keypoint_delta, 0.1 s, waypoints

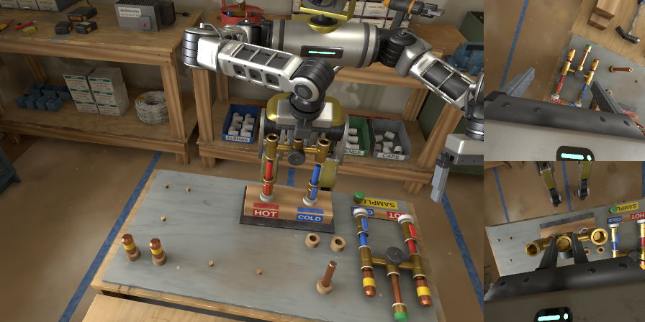R 135 468 587, 4 93 35, 99 0 -12, 26. L 449 474 420, 0 93 -36, -100 0 2, 110. Base. Camera 739, 0 67 74, 100 0 0

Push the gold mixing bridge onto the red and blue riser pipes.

R500504501527501496476501502 L500500501499499501499499500 B500500500
